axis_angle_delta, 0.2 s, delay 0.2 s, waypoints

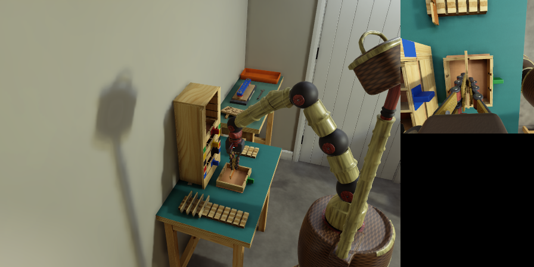R 629 -11 80, 1 -5 -100, -96 -28 0, 5. Base. Camera -132 1192 1268, 53 -64 -56, -78 -62 -3

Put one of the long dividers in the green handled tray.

position: -0.9 1.7 -0.1; rotation: 0.89 0.45 -0.04 0.6; gripper: 0.0
base: 0.0 0.0 0.0
